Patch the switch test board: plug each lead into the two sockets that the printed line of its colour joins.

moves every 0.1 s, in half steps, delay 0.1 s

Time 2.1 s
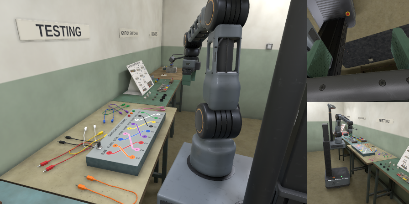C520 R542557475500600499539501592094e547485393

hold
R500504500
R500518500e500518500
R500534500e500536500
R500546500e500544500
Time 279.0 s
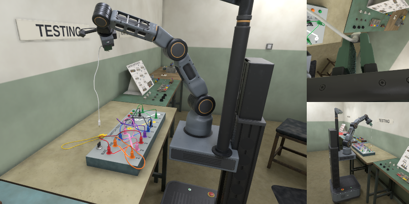C520 R440518491490568572465429561011e522516472

R499500542497512510500
R495502583492524521500
R493508603491526525500
R489516600491526525500
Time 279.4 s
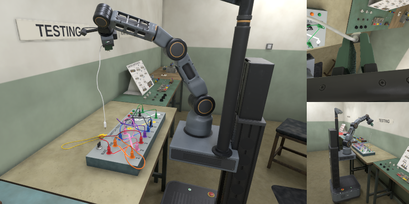C520 R439518500491570571476429566011e522515475

R483530588491526525500
R474544579493528525500
R467556566492528523500
R459564553492528523500
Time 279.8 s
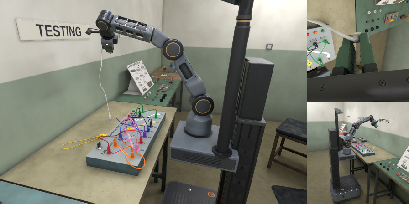C520 R436525520492573568504432573011e520517482

R457568547492528523500
R458570543492528523500
R464570536492528523500
R473568527492528523500
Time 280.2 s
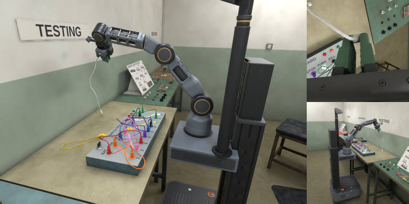C520 R426542532494576565535441573011e510525488

R495568511492528523500
R519568492492528521500
R547566471492528521500
R562568457492530521500
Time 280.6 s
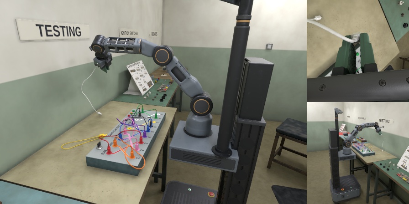C520 R427557533495579562559452565011e515520488

R569566450492530521500
R571566450492530519500
R571568450492530519500
R573568450492532519500
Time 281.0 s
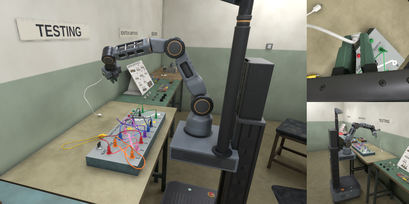C520 R442572522496581558579467552011e528512483

R573566450492532517500
R571564450492530517500
R571558448492530519500
R575552446492532519500
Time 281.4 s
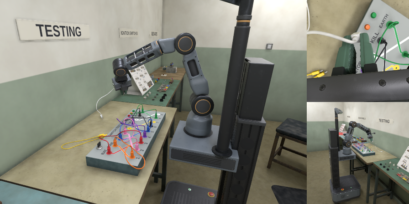C520 R458586511497584555592481533011e538508481

R577548445494532517500
R573546448494532515500
R562554457494530515500
R549566469495526513500
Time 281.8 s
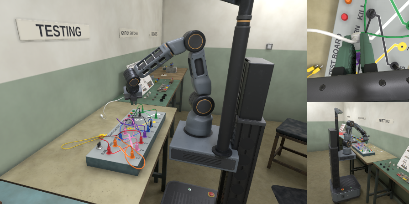C520 R474597500499586552599495510011e546506479

R528572483497516508500
R506566497
R482544516
R467522530
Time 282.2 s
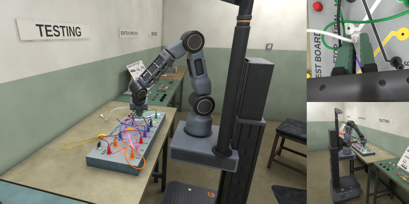C520 R479610497500586550600500501011e541508478

R474508523
hold
hold
hold
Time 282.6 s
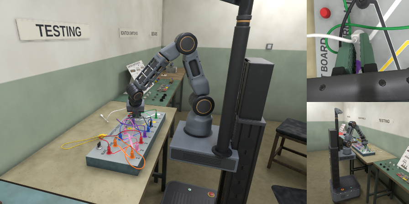C520 R475613501500587550600500501011e535509479

hold
hold
R500500496
R499500492498502500500
R499504494
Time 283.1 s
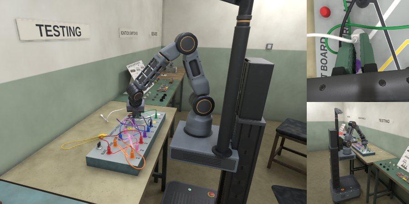C520 R475613500500587550600500501011e535509479

R500510498500500500500
R500512498
R500512498
R500512500
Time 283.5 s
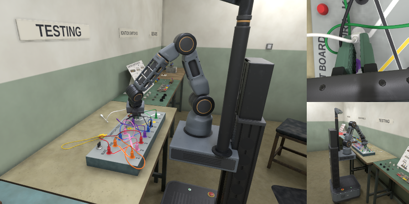C520 R475615500500587550600500500011e533510478

R500514500
R500516498
R500514498
R500514498
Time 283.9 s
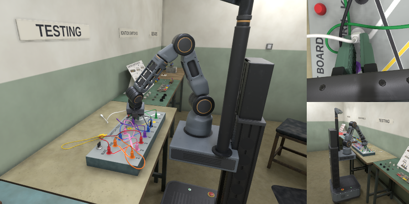C520 R475617500500586551600500500011e532511478

R500516498
R500520498
R500520498
R500522498
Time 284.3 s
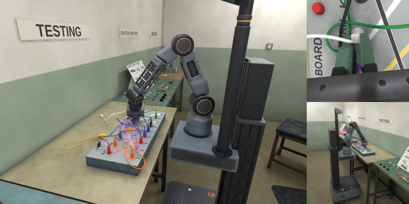C520 R475618500500586551600500500011e530511478

R498500500500500500500
R498502500498500500500
hold
R500502498
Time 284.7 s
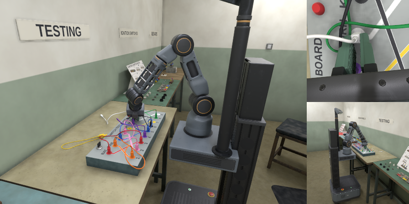C520 R475618500500586551600500500011e531511478

hold
hold
R500500500500500500500
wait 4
R500500500500500500518
hold
